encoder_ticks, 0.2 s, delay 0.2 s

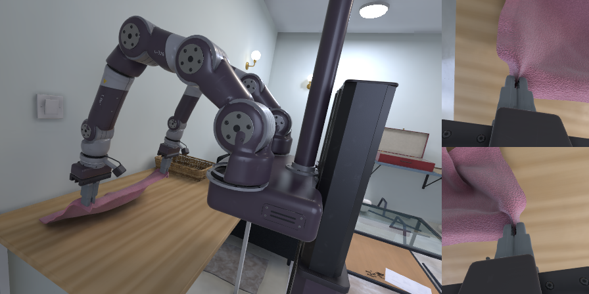R joints -4 45 12 99 0 12 3, 510 -157 138, 19 1 -98, 1 -100 -1, 5. L joints 1 45 19 91 0 16 -1, 509 197 124, 14 0 -99, 1 -100 0, 4. Torso joints 784. Base. Camera -59 599 463, 37 -91 -19, -90 -40 14
2002,2566,2190,3169,2053,2190,2084,5,2059,2562,2260,3089,2047,2235,2042,4,784,0,0,2048

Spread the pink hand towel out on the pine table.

2011,2530,2163,3154,2042,2230,2090,5,2052,2495,2238,3103,2054,2251,2043,4,784,0,0,2048
